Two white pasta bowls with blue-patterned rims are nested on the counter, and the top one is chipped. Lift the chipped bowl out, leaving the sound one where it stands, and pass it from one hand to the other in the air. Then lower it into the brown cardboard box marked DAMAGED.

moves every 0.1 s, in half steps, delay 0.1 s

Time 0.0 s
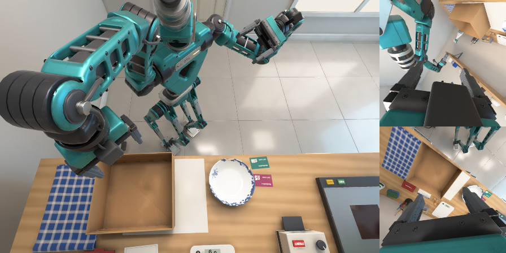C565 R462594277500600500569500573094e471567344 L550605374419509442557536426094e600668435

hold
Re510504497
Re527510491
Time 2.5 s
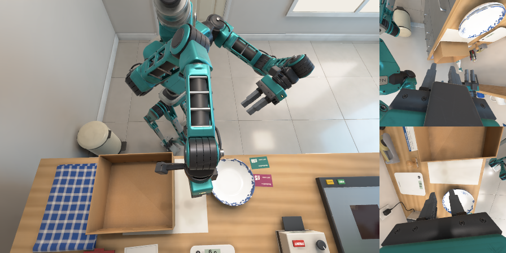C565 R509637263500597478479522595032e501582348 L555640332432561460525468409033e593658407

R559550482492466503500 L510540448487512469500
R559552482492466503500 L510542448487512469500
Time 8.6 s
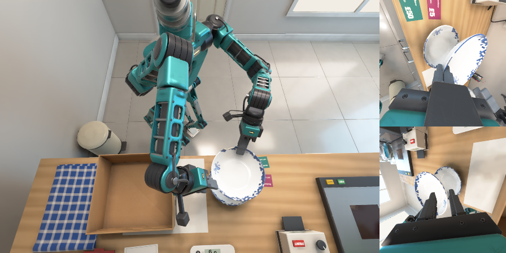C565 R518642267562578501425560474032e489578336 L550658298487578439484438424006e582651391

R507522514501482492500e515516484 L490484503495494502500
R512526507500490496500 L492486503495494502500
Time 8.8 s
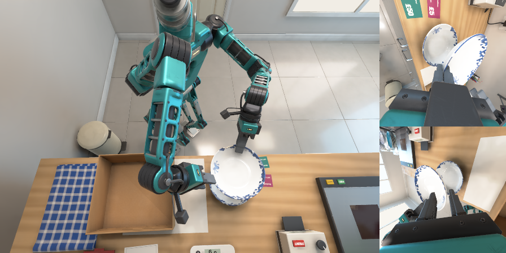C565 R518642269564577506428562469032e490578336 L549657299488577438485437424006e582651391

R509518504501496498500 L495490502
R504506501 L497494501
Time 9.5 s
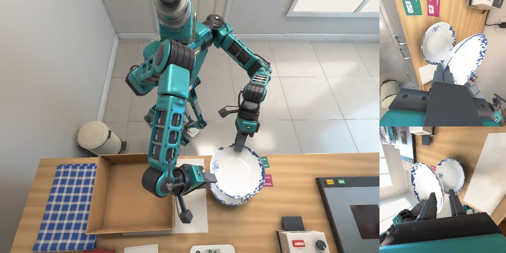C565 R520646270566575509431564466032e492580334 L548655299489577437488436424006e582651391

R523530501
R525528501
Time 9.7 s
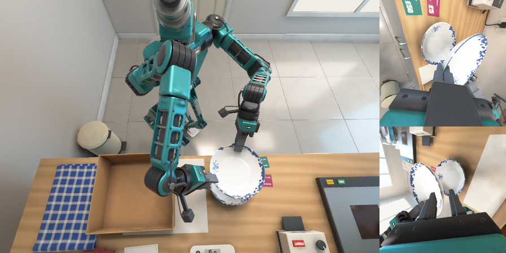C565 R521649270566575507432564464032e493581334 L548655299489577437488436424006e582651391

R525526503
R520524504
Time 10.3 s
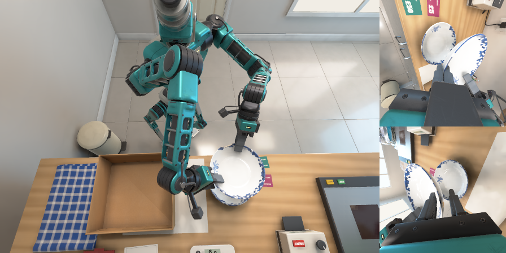C565 R527655270566575506432563463032e497584334 L548655299489577437488436424006e582651391

hold
hold
hold
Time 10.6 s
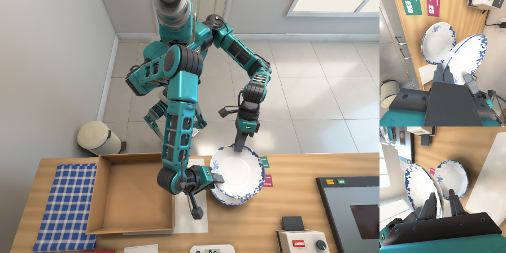C565 R527655270566575506432563463026e497584334 L548655299489577437488436424006e582651391

hold
hold
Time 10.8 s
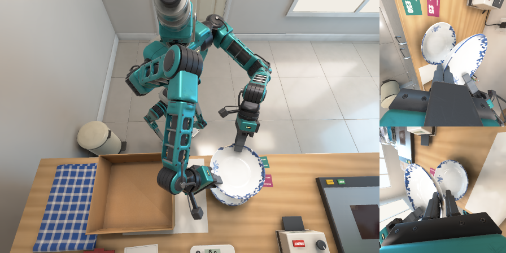C565 R527655270566575506432564463013e497584334 L548655299489577437487436424006e582651391

hold
hold
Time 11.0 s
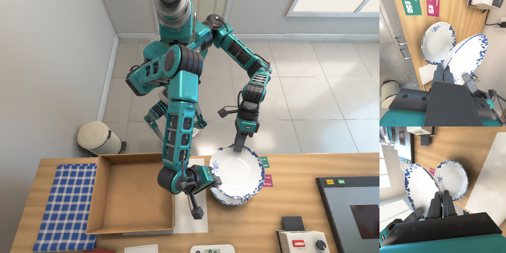C565 R527655270566575506431563464009e497584334 L547655299490577437487436425006e582650391

hold
hold
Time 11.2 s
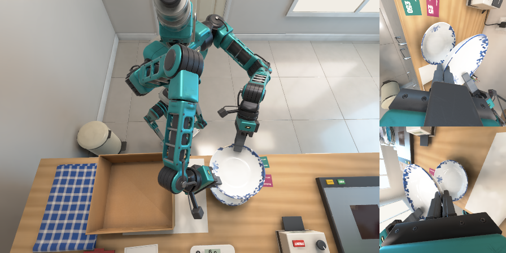C565 R527655270565575505431563464008e497584334 L547655299490577437487436425006e582650391

L502500501499498502526
hold
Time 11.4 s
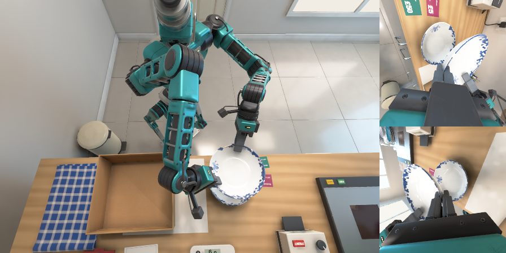C565 R527656270565575505431562464008e497584334 L547655299490577437487436425006e582650391

L502500501499500502500
hold
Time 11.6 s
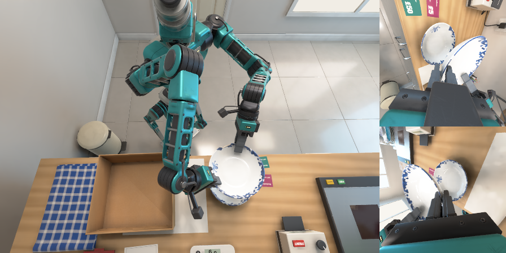C565 R527656270565575506431562463008e497584334 L548655299490576436488436425021e582650391

hold
hold
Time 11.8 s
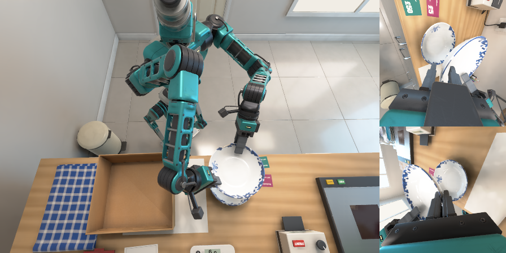C565 R527656270565575506431563463008e497584334 L548655299490576436487435425032e582650391

L501492509
L503476520
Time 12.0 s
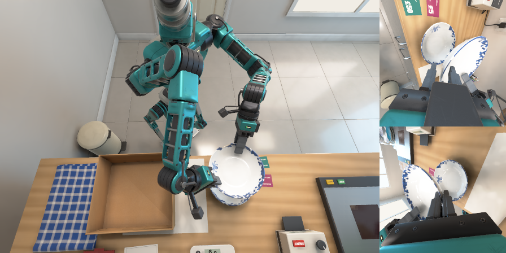C565 R527656270566575506431563463008e497584334 L548654300489576436488435425032e582650391

R488496502501502498500 L506460535
R468494500502510501500 L506452545
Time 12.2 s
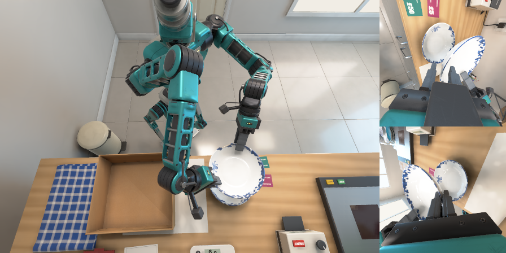C565 R526656270565575505431562463008e497584334 L548650303489576436488435425032e584649392

R442492499501518503500 L506454556502500501538
R421490499502526505500 L506464567
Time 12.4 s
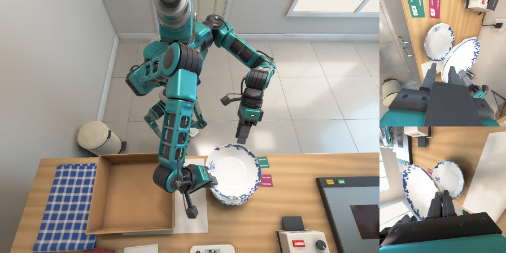C565 R522655270565576503429562467008e496583335 L549646307489576436488435425032e585647393

R408490500502530505500 L505474573e525502529
R402488498502532505500 L504482577e525510534
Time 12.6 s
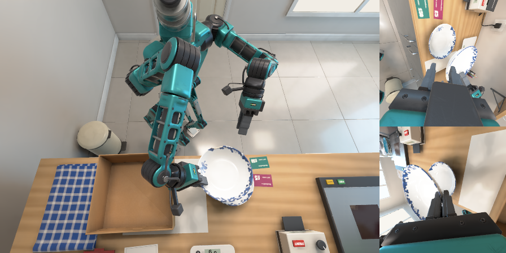C565 R513654270563578496424560475008e495581336 L549642315489576436488436425039e588646396

R399488499503532508500 L503488568
R399488499503532508500 L503492553
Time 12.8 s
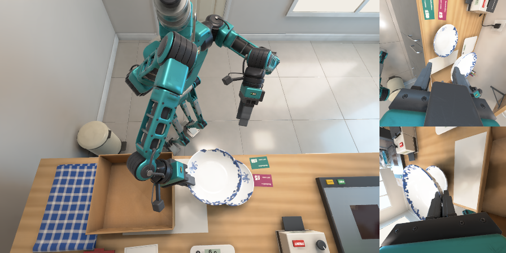C565 R502653269559580489420558485008e493579338 L550641323489576436488435425057e591647400

R399490499501532507500 L502496533
R397488498501532507500
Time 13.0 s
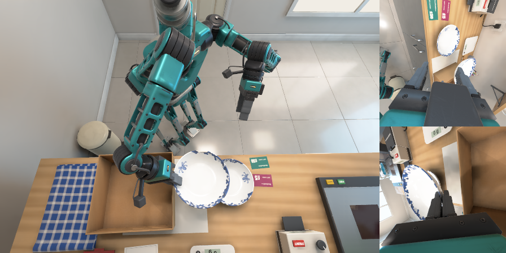C565 R488652269554582481416554498008e490577339 L550640329489577436488436424070e593647404

R399490499501532507500 L499500502
R399490499501532507500e476490495
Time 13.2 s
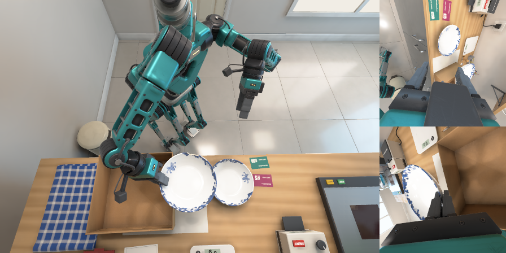C565 R477651269548584475415551509008e489576339 L550640329489577437488436424070e593647404

R399488499501532507500e473492492
R399488499501532507500e475494488
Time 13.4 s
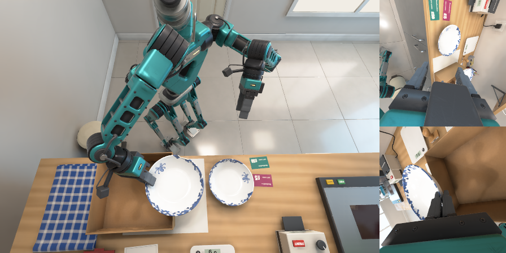C565 R468650269543585471415549517008e487575339 L550640329489577437488436424070e593647404

R401490499501532507500e476494484
R406490499501530507500
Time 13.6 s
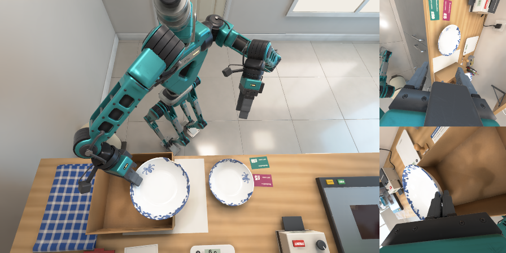C565 R457649269537587467416546528008e485575337 L550640329489577437488436424070e593647404

R420490501502524505500
R444492501500518504500
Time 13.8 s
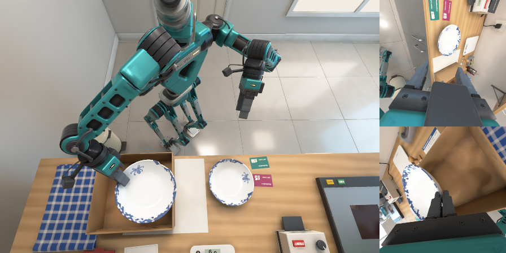C565 R447648269530588464418543538008e483574335 L550640329489577437488436424070e593647404

R468494500499510502500
R487496499498504499500
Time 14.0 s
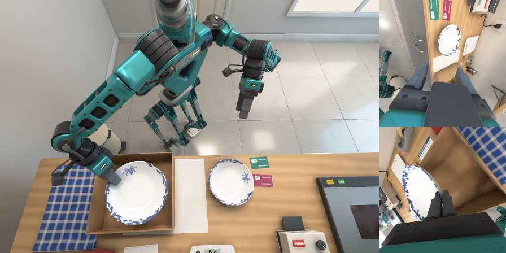C565 R442648269526589463420542542008e481574334 L550640329489577437488436424070e593647404

hold
R500498500
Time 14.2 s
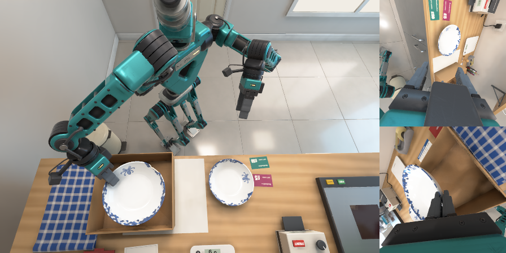C565 R441648269526589462420542543008e481574333 L550640329489577437488436424070e593647404

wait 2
R500512500502506494500
R500530500505512493500
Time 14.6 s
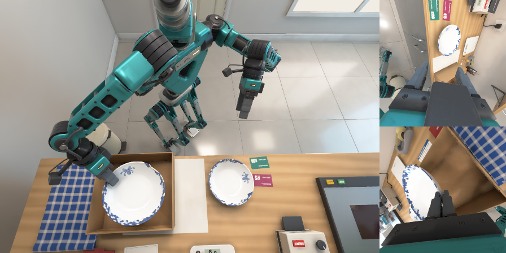C565 R441649269526589463421542545008e480575332 L550640329489577437488436424070e593647404

R500556500504508495500
R500576500
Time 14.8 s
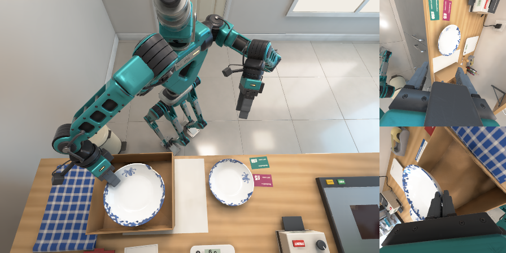C565 R441653269526589463423542548008e480575331 L550640329489577437488436424070e593647404

R499586502
R499586502e474514462
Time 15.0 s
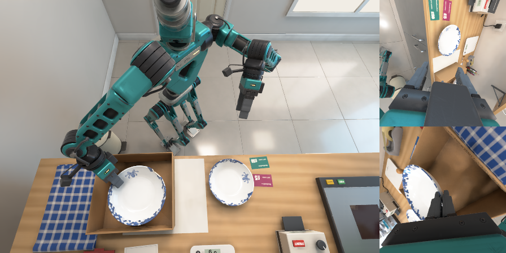C565 R441662269526589464423542549008e479577327 L550640329489577437488436424070e593647404

R501584503e471516460
R502578501e469520458
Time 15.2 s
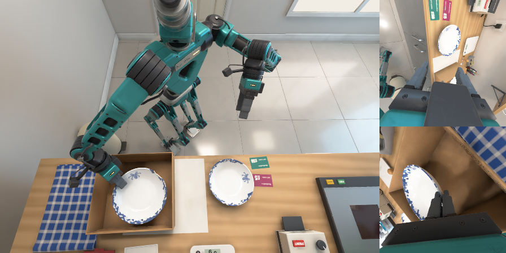C565 R441672269526589464423542549008e477579323 L550640329489577437488436424070e593647404

R499564502e474518464
R499548502e479516472
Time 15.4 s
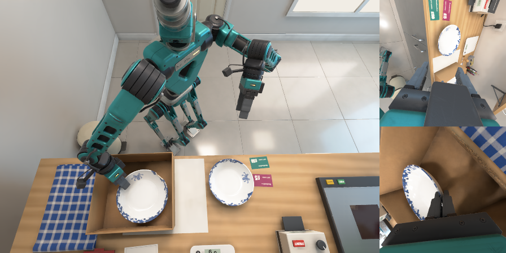C565 R441681269526589464423542549008e474582318 L550640329489577437488436424070e593647404

R497534503502500501500e488514480
R494528504504500506500e500512485
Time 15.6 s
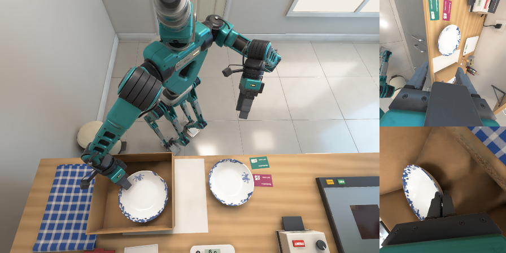C565 R440687269526590464423541549008e471585313 L550640329489577437488436424070e593647404

R490528504506500513500e513516488
R486532509510502519500e529522488
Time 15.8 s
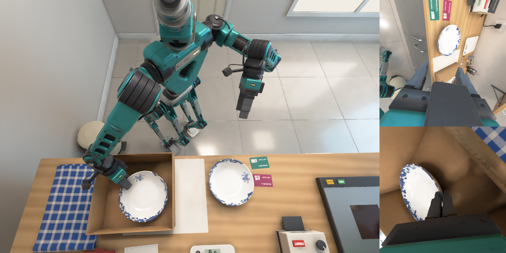C565 R440688269525590465422540548008e471585313 L550640329489577437488436424070e593647404

R486532509513502520497e537526489
R488526508512500520500e533522492
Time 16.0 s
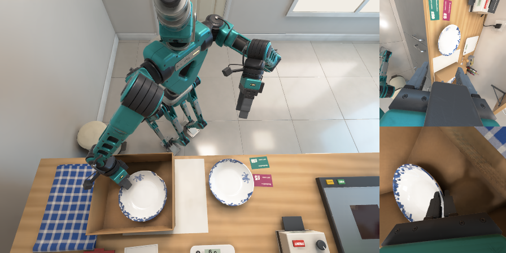C565 R439691270520592467421535550013e473587311 L550640329489577437488436424070e593647404

R491518505507500514495e526516495
R494510504e518512498
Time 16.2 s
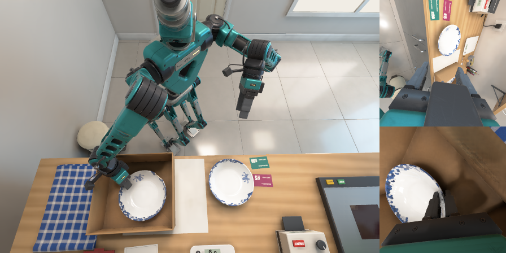C565 R438693270516594468419530550015e475588310 L550640329489577437488436424070e593647404

Re513510499
hold
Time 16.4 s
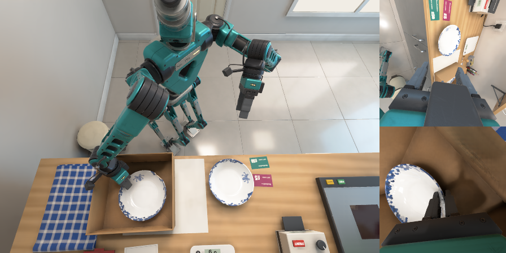C565 R438693270516594469419530550015e475589310 L550640329489577437488436424070e593648404

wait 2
R497506501503500503510
R500502500500500500514
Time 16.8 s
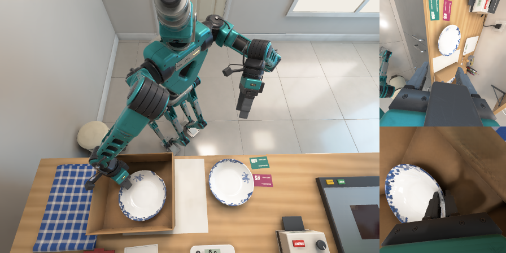C565 R438693270515594469419530551015e476589311 L550640329489577437488436424070e593647404

R500500500
hold
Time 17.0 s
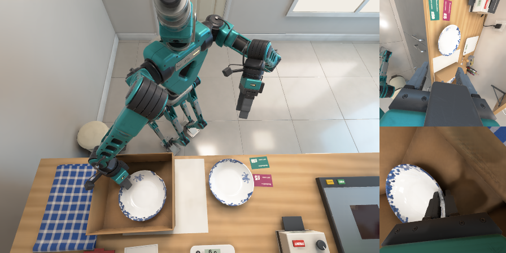C565 R438692270517593468420532550015e474588311 L550640329489577437488436424070e593648404

hold
hold
